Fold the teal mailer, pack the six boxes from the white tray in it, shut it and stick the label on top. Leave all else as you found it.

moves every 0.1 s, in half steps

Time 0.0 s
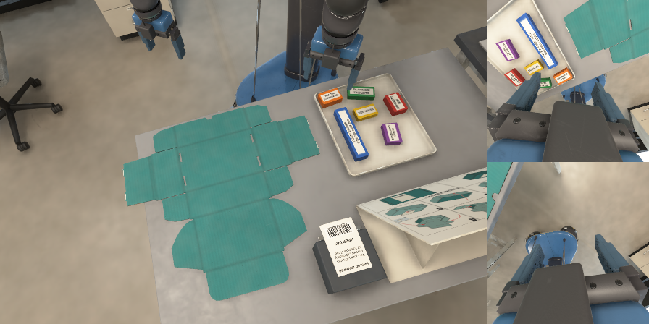C564 R424671422500600500408500539094e462624492 L534657376500600500408500539094e562624446

hold
B501498502
B505493507
B510486513
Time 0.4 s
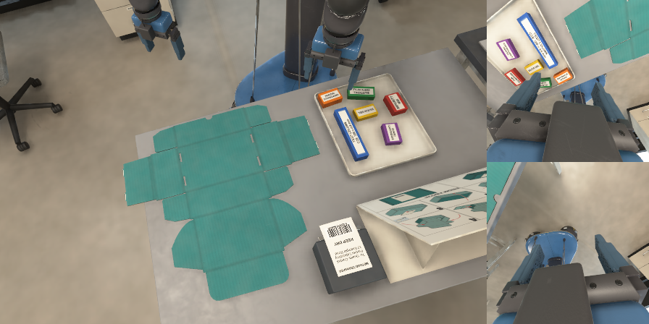C564 R423671420500600500407500538094e460624491 L534657376500600500407500538094e561624446

B514480520
B519474526
B524468532
B528463537
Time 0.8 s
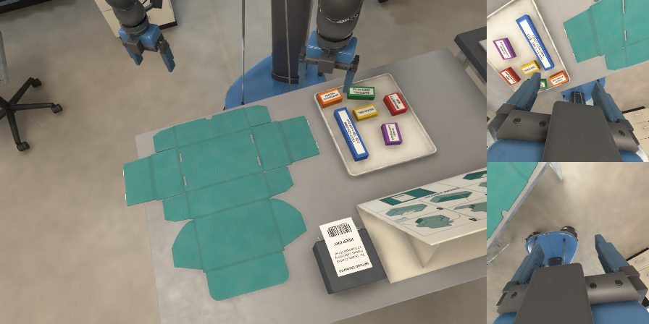C564 R416671408500600500405500530094e448624482 L530657373500600500405500530094e552624445

B530459541
B533455545
B536452549
L498500499 B538451551
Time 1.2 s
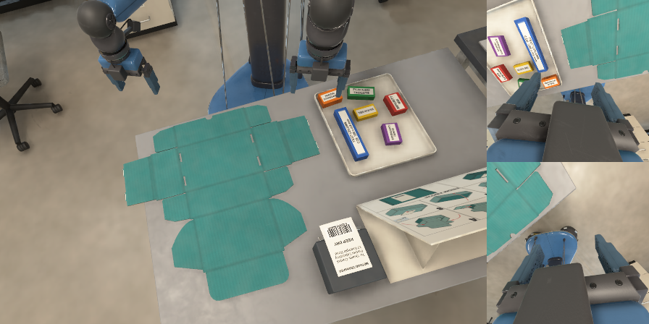C564 R407671386500600500401500516094e429624465 L525657368500600500401500516094e537624443

B538450552
B538449552
B538450551
B537452549
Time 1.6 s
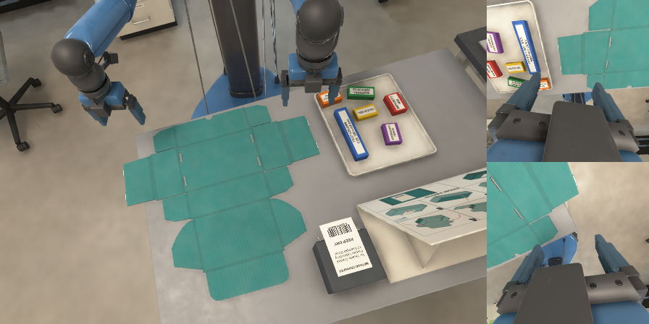C564 R401672360500600500400500500094e410624442 L520657361500600500400500500094e521624437

B535454548
B532457544
B529460540
B526465535
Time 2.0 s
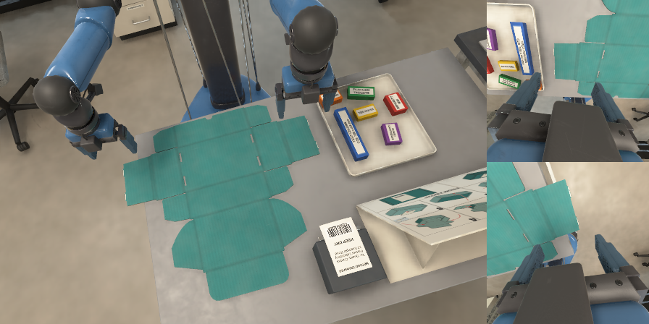C564 R399672338500600500401500487094e397624420 L517657355500600500401500487094e507624431

B522471530
B517477524
B512482518
B507489511
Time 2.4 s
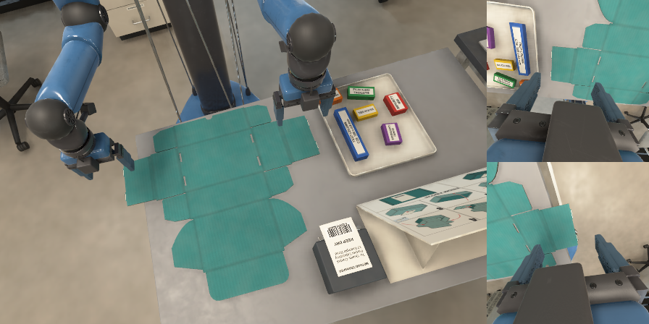C564 R399672327500600500402500480094e391624407 L516657351500600500402500480094e500624426

B503495504
hold
hold
hold
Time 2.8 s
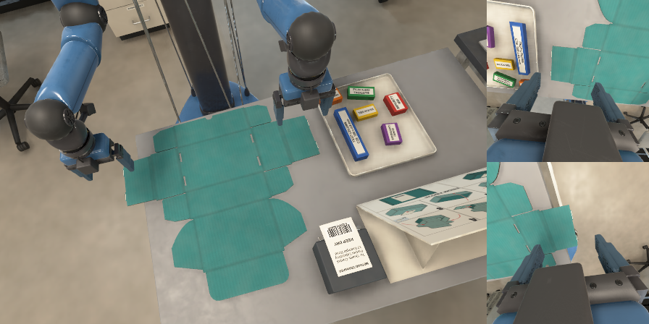C564 R399671327500600500402500480094e391624406 L516657352500600500402500480094e499624425

hold
hold
hold
hold
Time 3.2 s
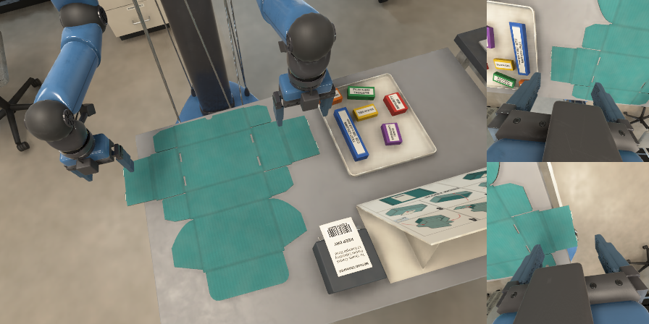C564 R399672327500600500402500480094e391624406 L516657351500600500402500480094e499624425

hold
R515510531501498498460 L473518501500500500486
R528524559502498496460 L444536499500498500500
R535532579500498496460 L424548499
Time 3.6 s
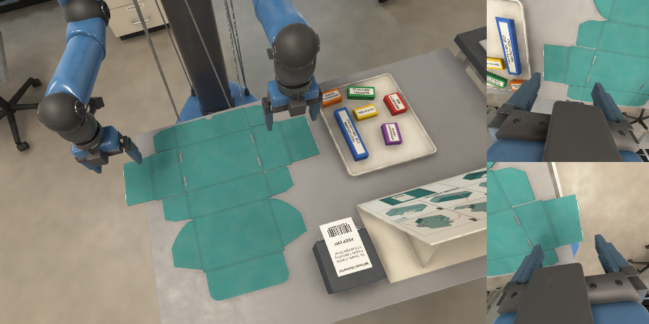C564 R403675335502600500402502479094e391625412 L508663351500600500402500479088e497624427

R538534587500496496500 L415552499500496500500
R540536591501496494500 L410556499
R541536589502496495460 L411556497497498501500
R538534581502496495500 L413556498497498501500
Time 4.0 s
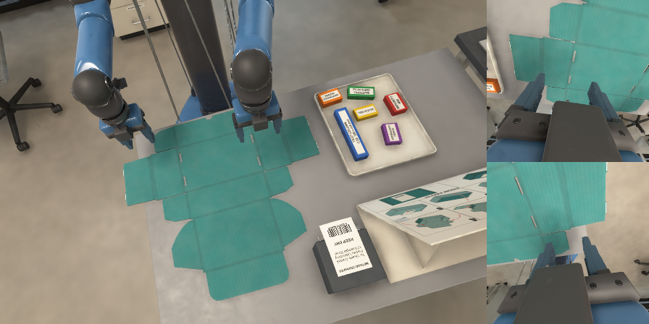C564 R412683355505600501403505476044e388627429 L488675350501600500403501477080e493625429

R531528567 L416554497499496502500
R518516539 L423548496
R506504511501500498500 L434540497499498502500
L461524498
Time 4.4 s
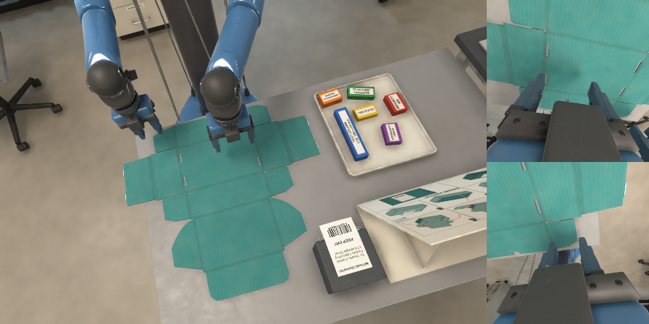C564 R415686362506600502403506476040e385626437 L473685350500600500403500475080e490624428

L487508499
hold
hold
hold
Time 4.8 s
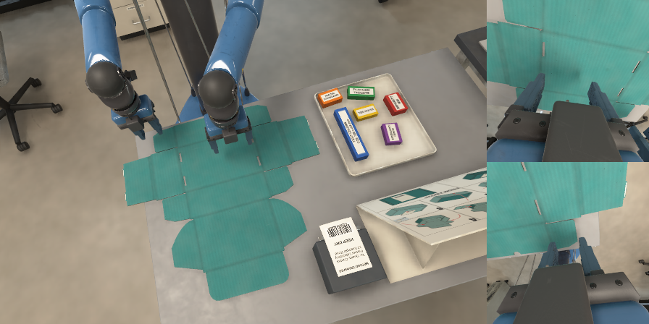C564 R415686362506600502403507476040e385626436 L472685350500600500403500475080e489624428

hold
R498530499 L500522500
R498558499 L500544500
R500560500 L500548500
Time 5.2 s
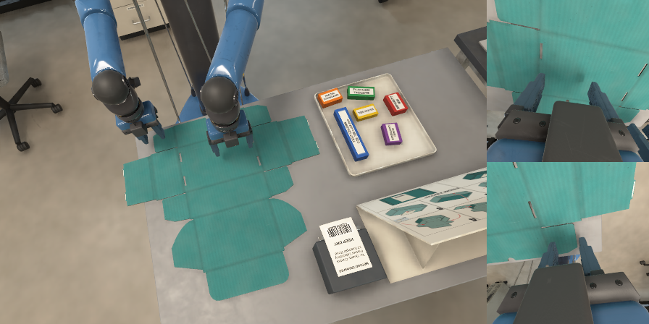C564 R415694362506600502403507476040e385626436 L472692350500600500403500475080e489624428

R500546500 L498544499
R499524502 L498536499
R499506502 L500528500
L500528500
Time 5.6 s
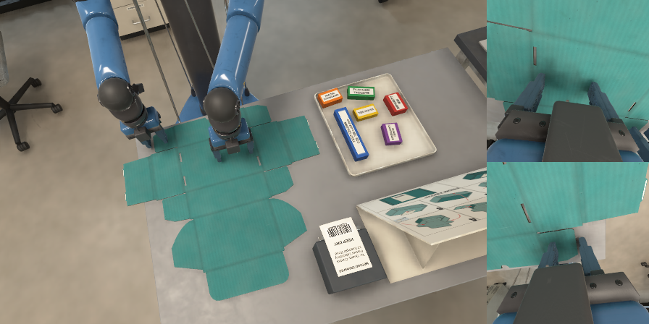C564 R415698362507600502403507476040e386626435 L472700350500600500403500475080e489624426

L500530500
L500518500
R501502498 L501518503
hold
